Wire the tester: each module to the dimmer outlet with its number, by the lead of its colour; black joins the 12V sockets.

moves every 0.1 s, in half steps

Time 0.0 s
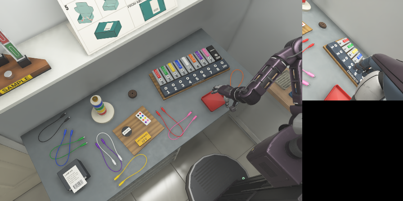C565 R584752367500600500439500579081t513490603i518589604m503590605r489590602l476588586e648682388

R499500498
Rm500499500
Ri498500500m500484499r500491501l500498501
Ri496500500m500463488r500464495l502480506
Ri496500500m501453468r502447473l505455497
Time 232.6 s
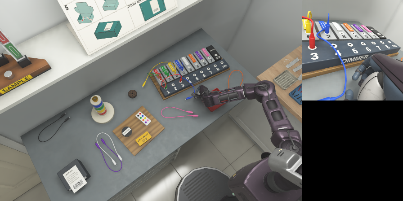C565 R566805402465593514539500592012t514523591i514557592m505537562r492534555l482533550e632735367

R491506496500486500500
R479514492500470500500
R467524487500450500500
R459530485502440499500e499504498
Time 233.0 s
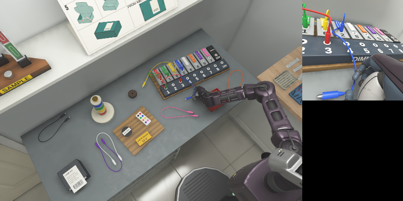C565 R562808400463593506518500598012t514523591i514557592m505537562r492534555l482533550e633736367

R462534487502444499500
R469534490500456500500
R484530493500476500500
R495524496
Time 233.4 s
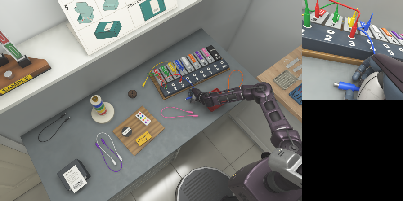C565 R557815399463593497493500600012t514523591i514557592m505537562r492534555l482533550e631738366

hold
R499504498t500505500i500495500
hold
Ri500495500
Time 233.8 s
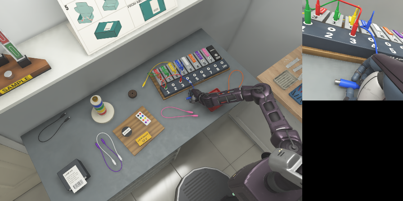C565 R557816399463593498493500600007t514526591i515553592m505537562r492534555l482533550e631739366

Ri501495500
Ri501495500
Rt500501500i501494500
Rt500500499i500497498
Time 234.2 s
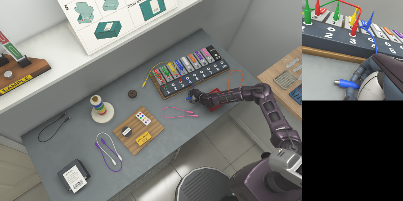C565 R557816399463593498493500600003t514527591i515549593m505537562r492534555l482533550e631739366

Rt501504497i501494496m500500498r500500499l500500498
Rt501508496i501492495m500500497r500500497
Rl501500498
Rt501507497m500500497r500500498l501501498
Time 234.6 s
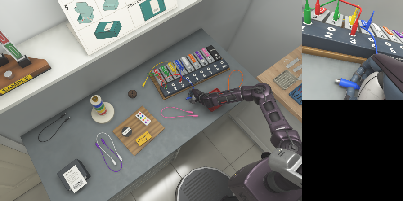C565 R557816399463593498493500600002t514528590i515548591m505537559r492534552l482533548e631739366

R500494496t501504498i501495498r500500498
R500488496t501503499i501497499m500500497r500500498l500500498
R499484498t500503499r500500498l500500498
R499484498r500501499
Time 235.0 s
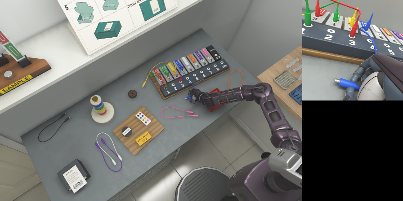C565 R557814399463593498493500600003t515527590i516548592m505537556r492534550l482534545e631738366

R499488498
hold
hold
hold
R499480498499498498500t500505499i500495498
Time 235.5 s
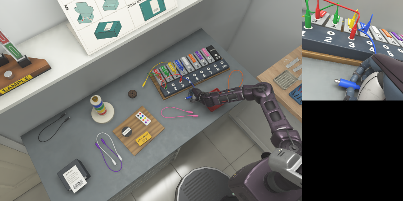C565 R557813399463593498493500600003t514527590i516548592m505537556r492535550l482534545e632737366

R497458499500496496500t501508497i501491496e502466508
R492422502501490490500t502513494i502488493m500500499r500501499e498436513
R485398506503480482500m500501498r500501498l500501499
R477390511507470473500t502514493i503487492
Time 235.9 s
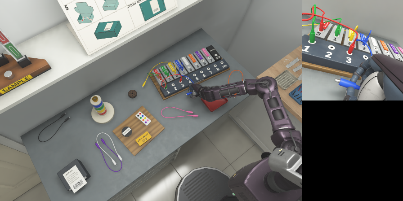C565 R556799400471596496484500599002t514528590i516547592m505537554r492535549l482535544e632728368

R471400514509460464500m500501498r500501498l500501498
R467420515514454460500t502513494
R465434516515452459500i503488493
R465450516520452458500
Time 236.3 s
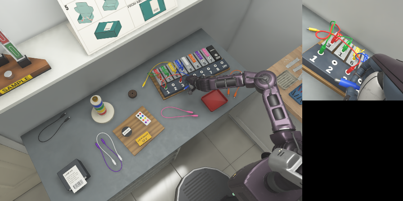C565 R550785404496600499457499590002t514528591i515547592m505538553r492536547l482535543e624714368

R468458516522452459500e442460488
R469466514526450462500t502514492i503487491e452476489
R469472514530452464500t502513493i503487492e460494491
R470478513532452467500t502515492i503486491
